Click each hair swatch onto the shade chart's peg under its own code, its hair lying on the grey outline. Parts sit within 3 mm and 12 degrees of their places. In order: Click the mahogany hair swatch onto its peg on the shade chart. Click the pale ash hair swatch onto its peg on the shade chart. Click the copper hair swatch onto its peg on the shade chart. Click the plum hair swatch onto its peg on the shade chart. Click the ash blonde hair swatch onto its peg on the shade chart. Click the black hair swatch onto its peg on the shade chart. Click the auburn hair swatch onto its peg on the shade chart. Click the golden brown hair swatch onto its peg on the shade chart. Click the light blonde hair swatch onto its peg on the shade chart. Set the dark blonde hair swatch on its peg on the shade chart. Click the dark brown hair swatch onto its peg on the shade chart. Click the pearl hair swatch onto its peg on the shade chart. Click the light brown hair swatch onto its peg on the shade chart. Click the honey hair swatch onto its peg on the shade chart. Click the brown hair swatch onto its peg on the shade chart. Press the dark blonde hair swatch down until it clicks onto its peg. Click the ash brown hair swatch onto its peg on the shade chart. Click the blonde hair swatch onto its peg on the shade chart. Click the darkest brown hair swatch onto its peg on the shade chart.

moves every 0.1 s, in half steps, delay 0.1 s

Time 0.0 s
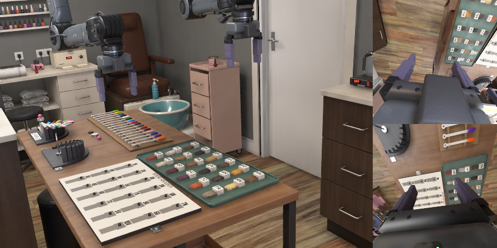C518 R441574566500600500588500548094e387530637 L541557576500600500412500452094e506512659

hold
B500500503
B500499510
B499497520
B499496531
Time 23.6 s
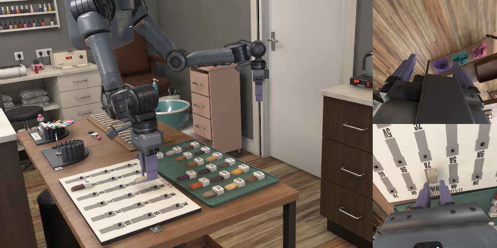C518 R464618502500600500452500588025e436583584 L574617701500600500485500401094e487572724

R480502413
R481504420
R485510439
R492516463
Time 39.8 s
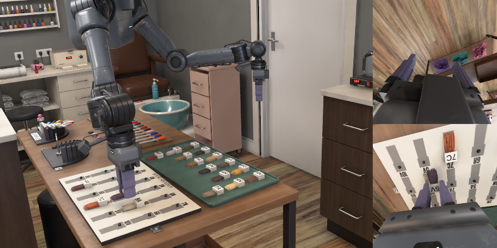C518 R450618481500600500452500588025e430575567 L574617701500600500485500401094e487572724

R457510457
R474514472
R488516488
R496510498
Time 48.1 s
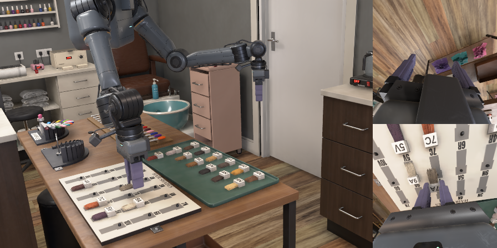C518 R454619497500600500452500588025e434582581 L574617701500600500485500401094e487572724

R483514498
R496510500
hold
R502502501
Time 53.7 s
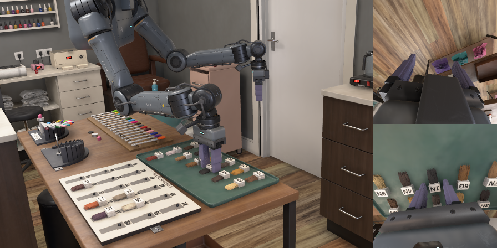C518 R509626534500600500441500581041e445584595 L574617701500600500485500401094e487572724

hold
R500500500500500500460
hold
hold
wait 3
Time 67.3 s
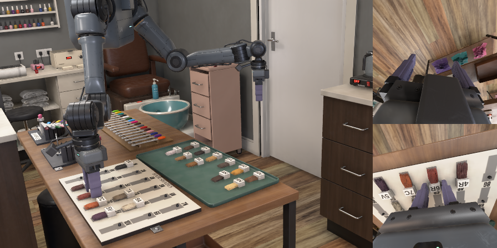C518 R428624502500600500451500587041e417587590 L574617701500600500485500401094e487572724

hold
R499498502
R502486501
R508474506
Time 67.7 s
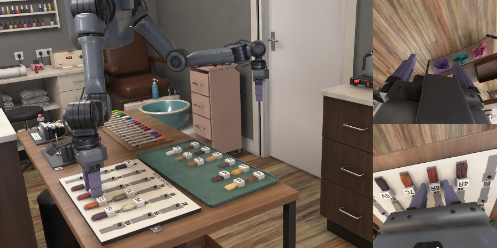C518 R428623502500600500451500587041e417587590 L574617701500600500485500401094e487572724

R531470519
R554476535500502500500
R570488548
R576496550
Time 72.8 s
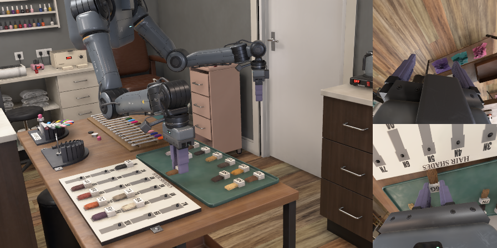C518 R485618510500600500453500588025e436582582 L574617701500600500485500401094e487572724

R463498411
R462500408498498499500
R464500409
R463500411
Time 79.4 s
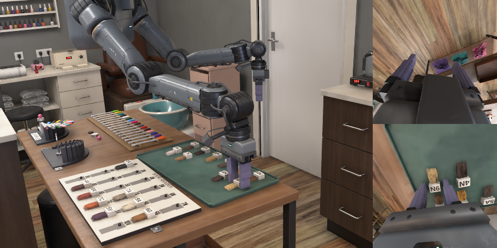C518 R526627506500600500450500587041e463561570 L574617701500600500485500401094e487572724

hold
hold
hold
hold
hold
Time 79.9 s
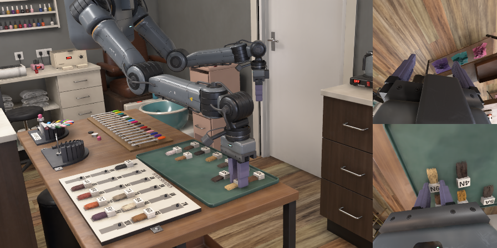C518 R526627506500600500450500587025e463561570 L574617701500600500485500401094e487572724

R500498500
R499484502
R495470502
R471464506
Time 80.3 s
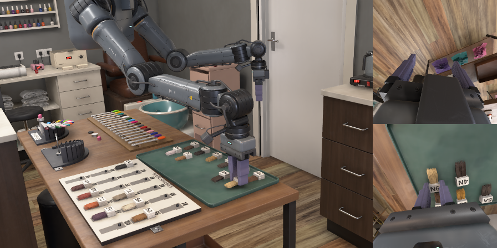C518 R526623506500600500450500587025e462562571 L574617701500600500485500401094e487572724

R444464510
R418478518
R403492522
R396500523
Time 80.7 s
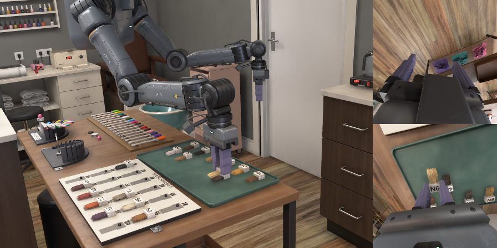C518 R509617510501600500450501587025e450575577 L574617701500600500485500401094e487572724

R394502522
R394502522
R396502523
R395502524502502501500
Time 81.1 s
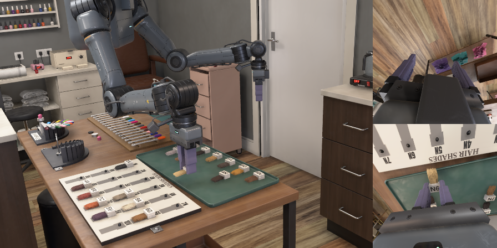C518 R486617514501600500450501587025e436584587 L574617701500600500485500401094e487572724

R396502523e441526543
R394502522
R394500522
R396500523
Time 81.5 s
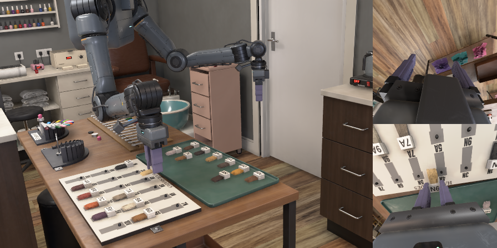C518 R463617520501600500451500587025e424589597 L574617701500600500485500401094e487572724

R398502522
R404504518
R416504517499502502500
R440510513
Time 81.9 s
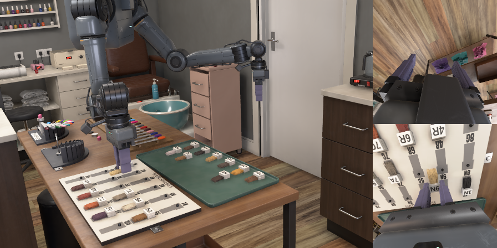C518 R442618524501600500452500587025e418591607 L574617701500600500485500401094e487572724

R463516508
R483516503
R496510500
hold
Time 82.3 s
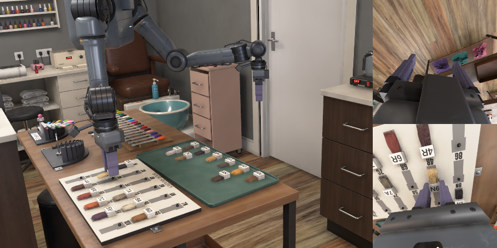C518 R436621525500600500452500588025e417591610 L574617701500600500485500401094e487572724

hold
hold
R503506499
R503512499
R502514501
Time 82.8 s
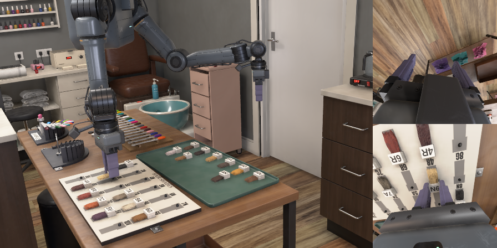C518 R437622525500600500452500588025e417591610 L574617701500600500485500401094e487572724

R500516500
R500522500
R500528500
R502528501
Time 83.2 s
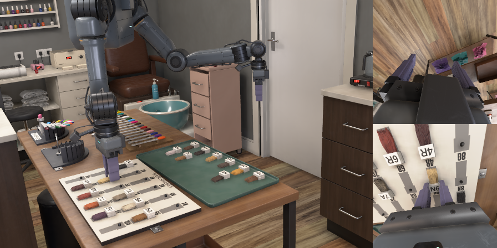C518 R437624525500600500452500588025e417591611 L574617701500600500485500401094e487572724

hold
R502516501
R502500501
R502498501
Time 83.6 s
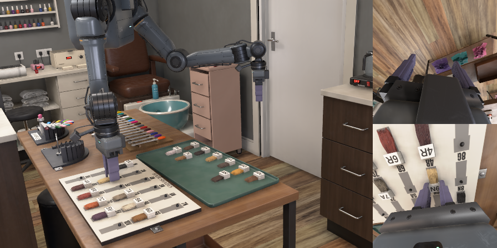C518 R437624525500600500452500588025e417592611 L574618701500600500485500401094e487572724

hold
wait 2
R502498501501500498516
hold
hold
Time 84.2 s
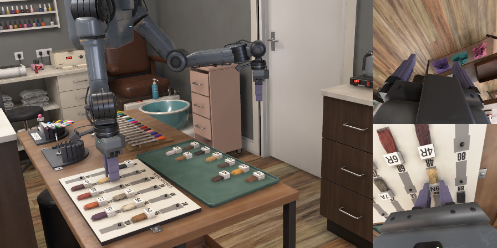C518 R437624525500600500452500588025e417591611 L574617701500600500485500401094e487572724

hold
R500498500
hold
R500498500
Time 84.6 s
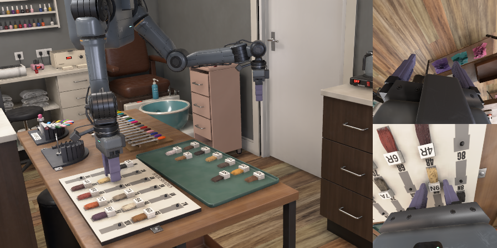C518 R437624525500600500452500588041e417591611 L574617701500600500485500401094e487572724

R502486501
R509472504
R531470519
R553476537
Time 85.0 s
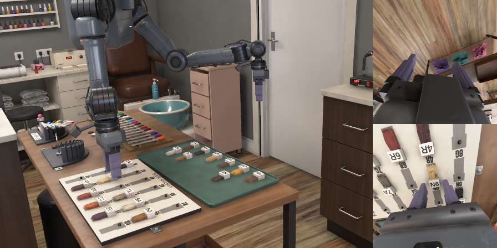C518 R440619527500600500452500588041e417591611 L574617701500600500485500401094e487572724

R568488548
R577496553
R580500555
R582500555500502500500e492500507
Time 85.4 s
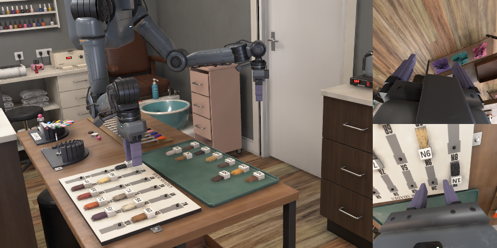C518 R456618538500600500452500588041e417592615 L574617701500600500485500401094e487572724

R581500557e495500502
R579500556e503500499
R582500555
R581500553
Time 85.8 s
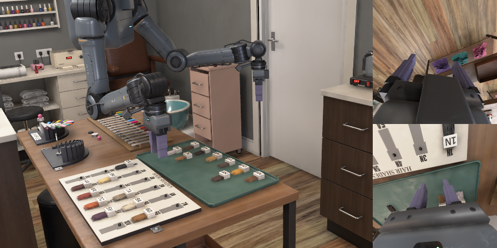C518 R475618551500600500453500588041e416592614 L574617701500600500485500401094e487572724

R577502551
R568504547
R551508536501502498500
R533512523
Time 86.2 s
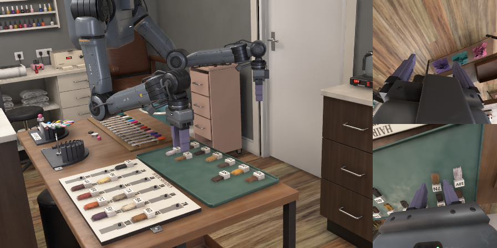C518 R489619561500600500453500588041e420591612 L574617701500600500485500401094e487572724

R516512512
R505508504
R500504500
hold
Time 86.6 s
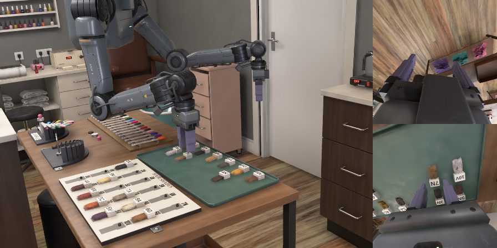C518 R492620563500600500453500588041e420591612 L574617701500600500485500401094e487572724

hold
hold
R498508499500502500500
R498516499500504500500
R498522499500504500500
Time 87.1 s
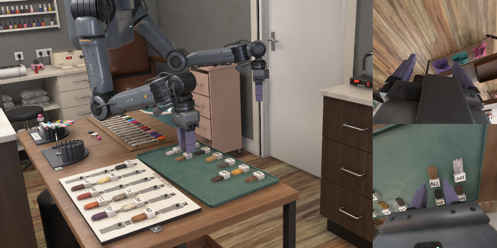C518 R491622562500600500454500589041e420591613 L574617701500600500485500401094e487572724

R500524500
R500520500
R500512500
hold
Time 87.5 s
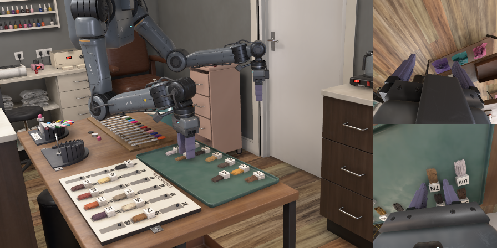C518 R491626562500600500456500590041e419592614 L574617701500600500485500401094e487572724

hold
R500500500500500500460
hold
hold
hold
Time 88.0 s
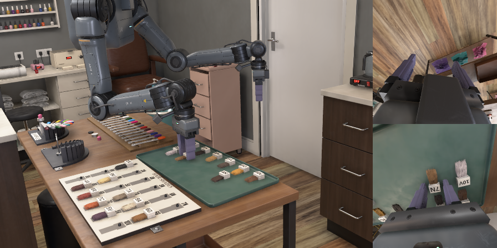C518 R491627562500600500456500590031e419592614 L574617701500600500485500401094e487572724

hold
hold
R501498498
R501484498
R501470494
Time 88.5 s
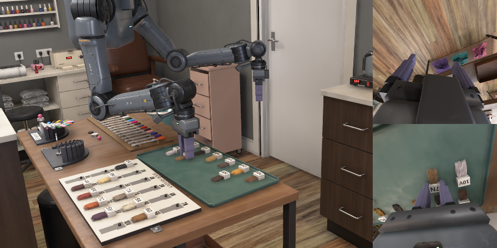C518 R491626562500600500456500590025e419592613 L574617701500600500485500401094e487572724

R499462470
R495460446
R493474423499498502500
R493490410
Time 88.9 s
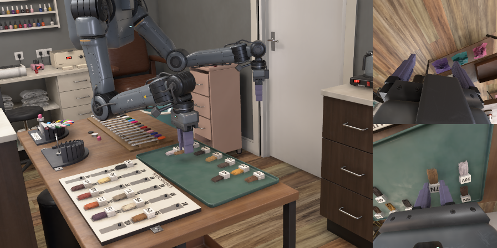C518 R491618554501600500455500589025e425591608 L574617701500600500485500401094e487572724

R493498405500498500500
R493500405
R491500404
R491500404
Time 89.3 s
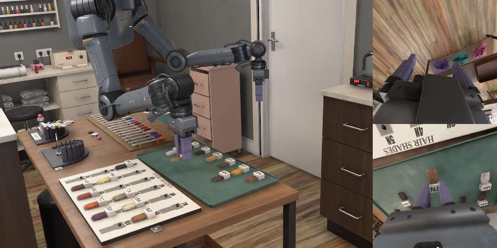C518 R489618533500600501454500589025e433588597 L574617701500600500485500401094e487572724

R493500405500498500500
R493500405
R494498403498498499500
R493498405
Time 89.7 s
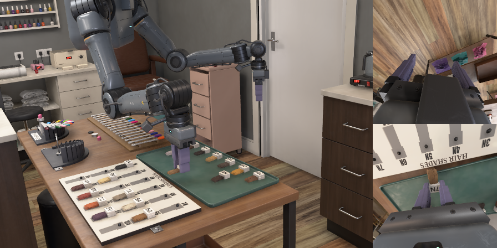C518 R487618512500600501453499588025e439582583 L574617701500600500485500401094e487572724

R493500405
R493500405
R492500407497498501500
R492502416
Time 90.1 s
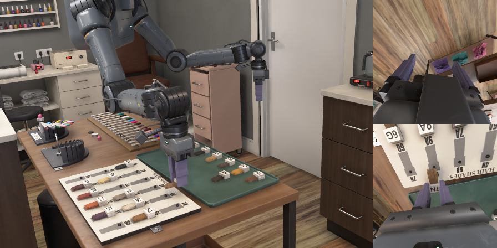C518 R485618490500600501452499588025e443571567 L574617701500600500485500401094e487572724

R494510439
R497516461
R500516482
R500510496
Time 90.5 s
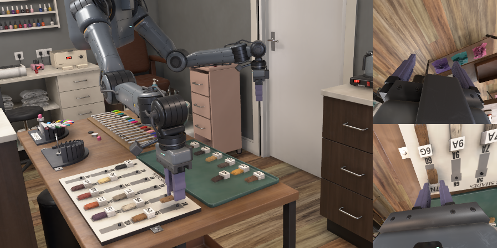C518 R484620478500600500452500588025e444564559 L574617701500600500485500401094e487572724

hold
hold
hold
R502506501
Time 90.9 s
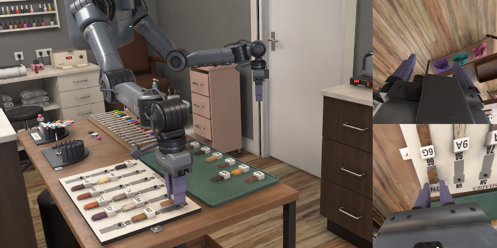C518 R484621478500600500452500588025e443564559 L574617701500600500485500401094e487572724

R502512501
R500514500
R498516499
R500524500
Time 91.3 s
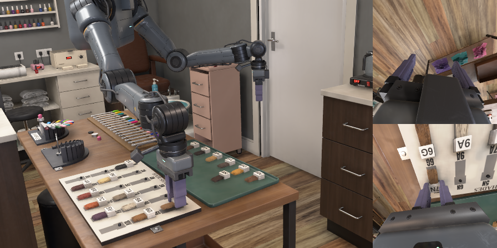C518 R484624478500600500452500588025e443564559 L574617701500600500485500401094e487572724

R500528500
R502530501
hold
R501516503498498499500
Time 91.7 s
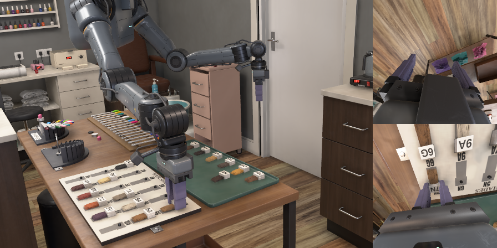C518 R484624478499600501452499588025e444562558 L574617701500600500485500401094e487572724

R501502503
R499500502
R500500500
hold
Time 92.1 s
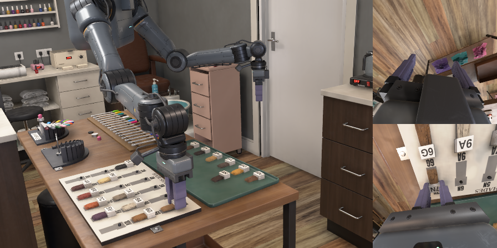C518 R484624478500600500451500587025e443564559 L574617701500600500485500401094e487572724

hold
R500498500500500500516
hold
R500500500
hold
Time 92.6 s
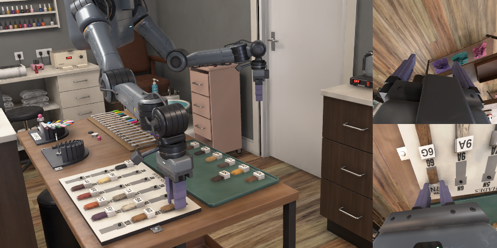C518 R484624478500600500451500587026e443563559 L574617701500600500485500401094e487572724

hold
hold
R500498500
R502486501
R507472508
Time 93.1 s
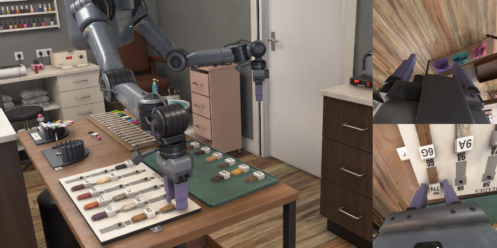C518 R484624478500600500451500587041e444563559 L574617701500600500485500401094e487572724

R524470529500498500500
R540478551500496500500
R551488565500496500500
R554496571500496500500
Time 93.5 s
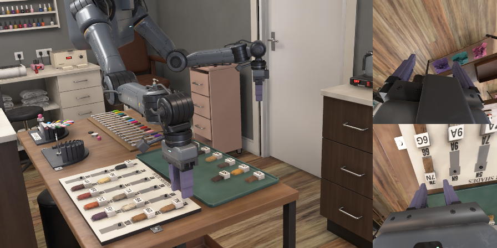C518 R490618486500600500450500586041e446569566 L574617701500600500485500401094e487572724

R557500575500496500500
R558500573500496500500
R558500573503496499500
R556500572503496499500
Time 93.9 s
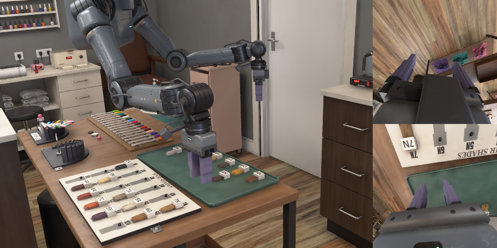C518 R503617502500600499447500585041e449573575 L574617701500600500485500401094e487572724

R554502571500496500500
R553504566500496500500
R540510551500496500500
R525512530
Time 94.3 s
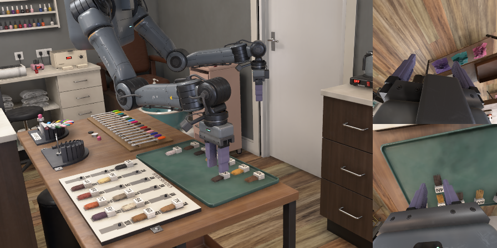C518 R515618518500600500444500583041e452576581 L574617701500600500485500401094e487572724

R511512514
R503510504
hold
hold
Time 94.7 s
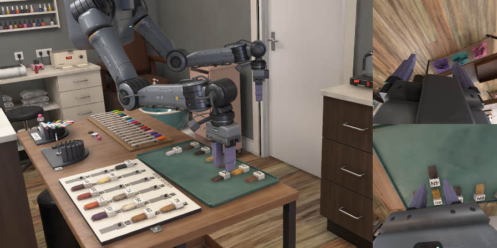C518 R518621520500600500444500583041e452576582 L574617701500600500485500401094e487572724

hold
R498508499
R498516499
R497522501
R497524501
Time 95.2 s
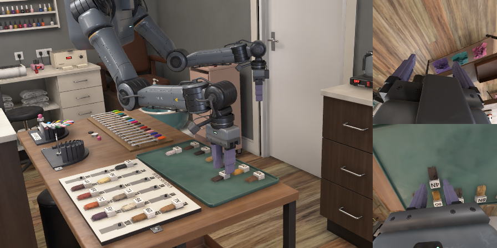C518 R517623520500600500444500583041e452576582 L574617701500600500485500401094e487572724

R500520500
R501512498
hold
R500500500
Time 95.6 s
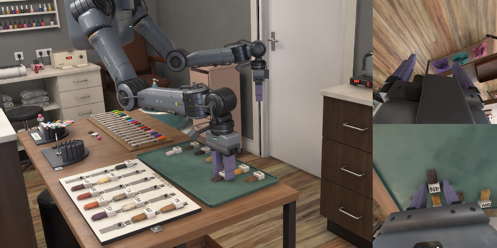C518 R517627520500600500444500583041e451576582 L574617701500600500485500401094e487572724

R500500500500500500460
hold
hold
hold
hold
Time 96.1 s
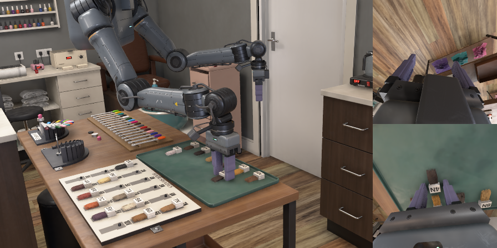C518 R517627520500600500444500583036e451576582 L574617701500600500485500401094e487572724

hold
R500498500
R500484500
R493470501
